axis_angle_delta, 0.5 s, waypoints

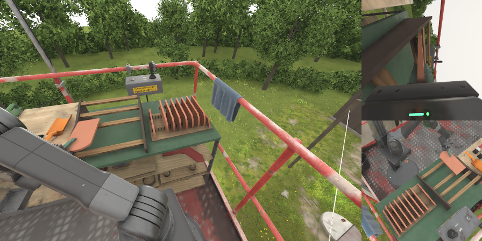R 603 258 132, 83 -56 -8, 8 -2 100, 12. Base. Camera -93 -37 693, 67 -36 -65, -47 -88 0

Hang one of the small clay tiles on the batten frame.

position: 0.1 0.3 -1.0; rotation: -0.12 -0.39 -0.92 0.5; gripper: 5.2
base: 0.0 0.0 0.0
